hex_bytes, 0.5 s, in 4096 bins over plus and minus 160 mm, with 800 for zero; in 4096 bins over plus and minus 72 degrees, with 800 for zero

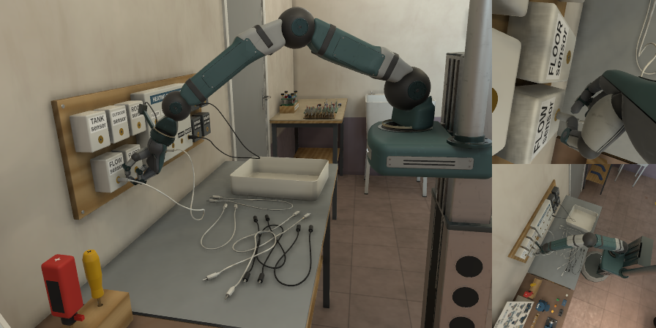R -334 314 979, -77 44 -46, 17 83 53, 2, tips 17 35 105, 19 59 108, 7 45 63. Base. Camera 566, -2 28 96, 100 5 0

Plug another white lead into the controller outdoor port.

4FD7FA37A81277A749DF58007C68127F18518027F47F187F7FC800802
